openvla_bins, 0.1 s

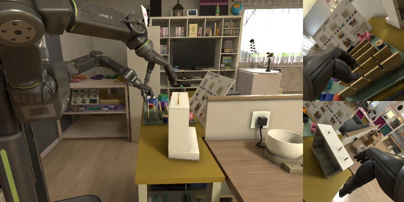R 27 -64 629, 2 96 27, 96 -9 25, 81, tips 13 -10 103, 18 89 104, 3 90 105, -11 90 102, -24 88 86. L -21 -7 1134, 16 95 27, -99 17 1, 14, tips 13 -26 104, 20 -53 106, 5 -52 105, -8 -34 56, -17 -33 50. Base. Camera 1200, -2 -96 -27

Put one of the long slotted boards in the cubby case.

128 128 128 128 128 128 255 128 128 128 128 128 128 128 128 128 128 128 128 128 128 128 128 131 130 128 128 128 46 128 128 128 128 128 128 128 128 128 128 128 128 128 128 128 128 128 128
